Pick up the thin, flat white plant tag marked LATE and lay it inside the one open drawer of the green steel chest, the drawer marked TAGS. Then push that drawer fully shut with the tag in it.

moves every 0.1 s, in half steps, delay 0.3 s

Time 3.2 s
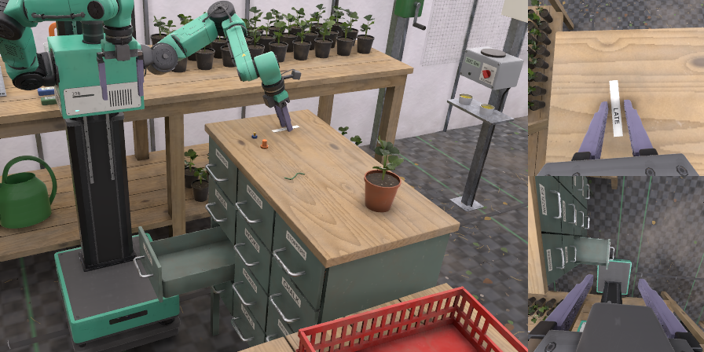C530 R416637582500600500410500456080e346592593 L529687656532593519551500414028e472614706

L498504501
hold
hold
L498506501500500500497
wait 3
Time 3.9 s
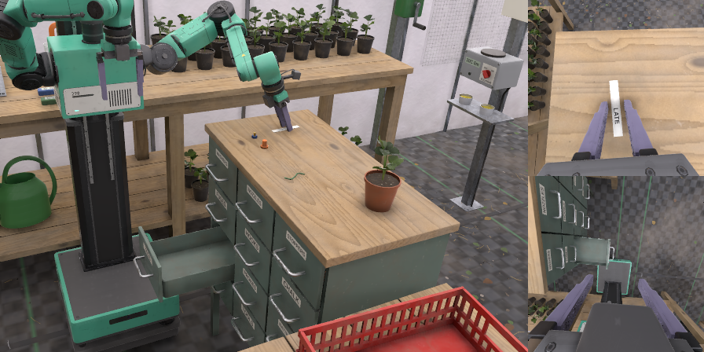C530 R416637582500600500410500456080e346592593 L529687656532593519551500414028e472614706

L500506500498500501497
hold
L500506500498500501497
hold
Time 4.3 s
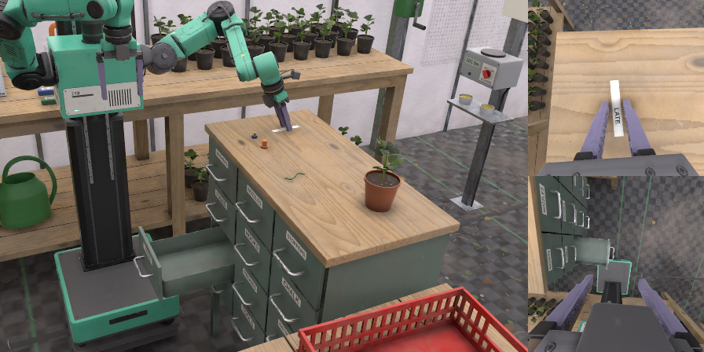C530 R416637582500600500410500456080e346592593 L528687656533592520551500414025e472614706

L501504497500500500497
hold
L501506497498500501497
hold
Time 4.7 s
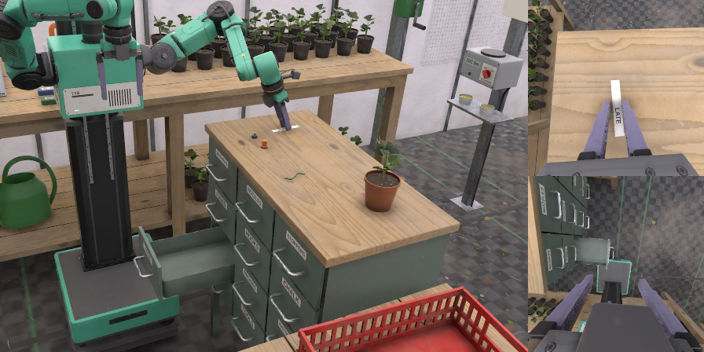C530 R416637582500600500410500456080e346592593 L528687656532593519551500414020e472614706

L500502500
L498490501
L498472501
L498452501499500498500
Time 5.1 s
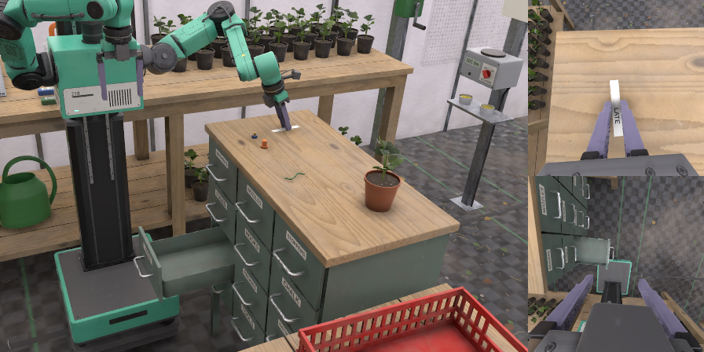C530 R416637582500600500410500456080e346592593 L528687656532593519552500414016e472614706

L496442502
L496450502
L498464501
L498482501
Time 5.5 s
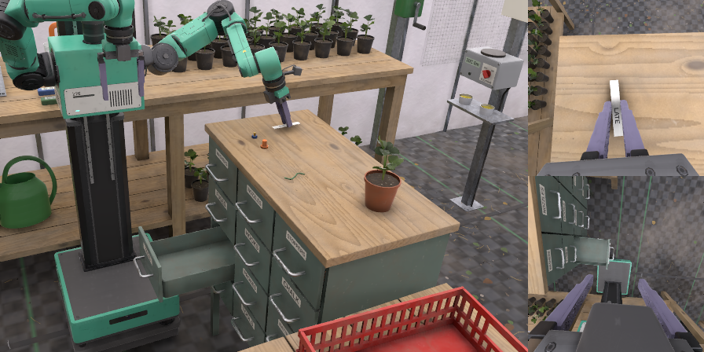C530 R417637582500600500410500456080e346592593 L529682656532593519551500414016e471613707

hold
hold
hold
L496496502
